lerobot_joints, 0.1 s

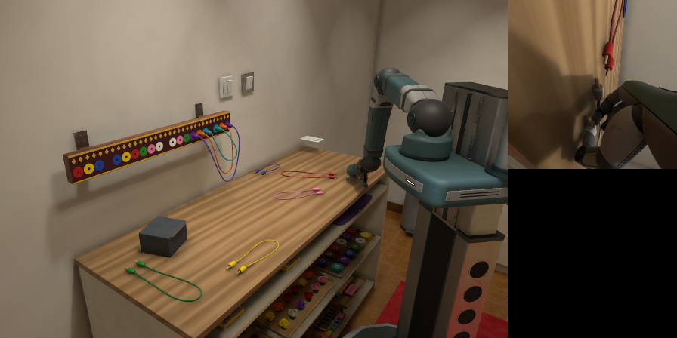R joints 96 74 99 -52 -61, -28 -592 805, -58 -46 -67, 61 -79 1, 7, tips 17 30 107, 18 61 108, 7 44 74. Torso joints 757. Base. Camera 710 968 1506, -13 -92 -37, -99 15 0
{"j1.pos": 96.4, "j2.pos": 73.9, "j3.pos": 99.4, "j4.pos": -51.5, "j5.pos": -60.8, "grip.pos": 7, "thumb_x.pos": 17.5, "thumb_y.pos": 30.3, "thumb_z.pos": 106.7, "index_x.pos": 18.1, "index_y.pos": 60.8, "index_z.pos": 107.9, "middle_x.pos": 6.7, "middle_y.pos": 43.9, "middle_z.pos": 73.9, "t1.pos": 757.0, "forward.pos": 0.0, "left.pos": 0.0, "turn_left.pos": 0.0}

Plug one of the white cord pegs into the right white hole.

{"j1.pos": 96.4, "j2.pos": 73.9, "j3.pos": 99.4, "j4.pos": -51.5, "j5.pos": -60.8, "grip.pos": 2, "thumb_x.pos": 17.5, "thumb_y.pos": 33.3, "thumb_z.pos": 106.7, "index_x.pos": 18.1, "index_y.pos": 55.8, "index_z.pos": 107.9, "middle_x.pos": 6.6, "middle_y.pos": 43.9, "middle_z.pos": 74.0, "t1.pos": 757.0, "forward.pos": 0.1, "left.pos": 0.0, "turn_left.pos": 0.0}
